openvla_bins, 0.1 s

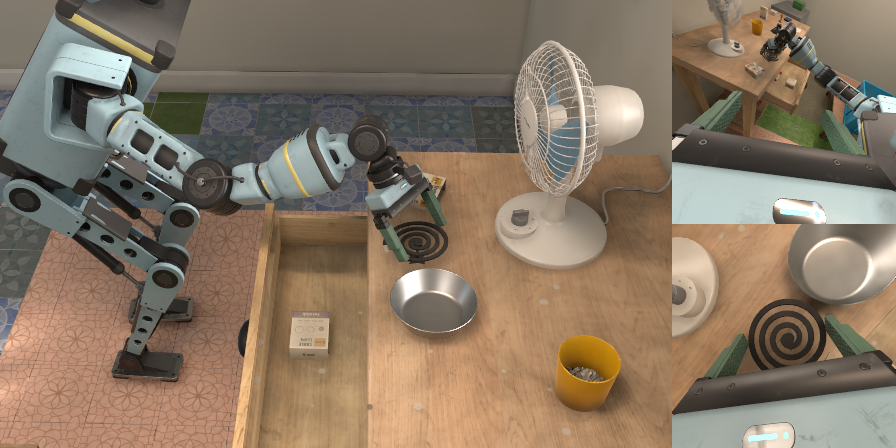R 154 24 1583, 47 84 28, -64 54 -55, 108. L -73 -590 1866, 19 88 -43, -97 11 -20, 110. Camera 2017, -1 -74 -67

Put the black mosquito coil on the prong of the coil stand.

129 129 130 128 128 128 243 128 128 128 128 128 128 255
